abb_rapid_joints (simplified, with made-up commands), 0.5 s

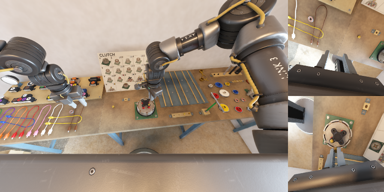R joints 108 3 -118 106 -59 11 -110, 462 -47 148, 0 0 -100, 86 51 0, 9. L joints 118 54 -120 135 -74 7 0, 386 345 194, 0 0 -100, 22 -98 0, 43. Torso joints 756. Base. Head 0 54. Camera 123 0 638, 58 0 -81, 0 -100 0
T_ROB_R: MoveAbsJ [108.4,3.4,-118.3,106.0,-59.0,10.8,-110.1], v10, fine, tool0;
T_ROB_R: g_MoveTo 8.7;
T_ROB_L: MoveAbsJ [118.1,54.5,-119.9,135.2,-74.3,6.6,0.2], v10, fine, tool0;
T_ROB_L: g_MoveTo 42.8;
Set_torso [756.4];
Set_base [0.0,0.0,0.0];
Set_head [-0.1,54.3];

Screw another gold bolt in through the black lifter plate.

T_ROB_R: MoveAbsJ [108.5,-5.4,-121.8,96.6,-54.4,14.7,-147.8], v150, fine, tool0;
T_ROB_R: g_MoveTo 0.0;
T_ROB_L: MoveAbsJ [118.1,54.4,-119.8,135.3,-74.3,6.6,0.3], v10, fine, tool0;
Set_base [0.1,0.0,0.0];
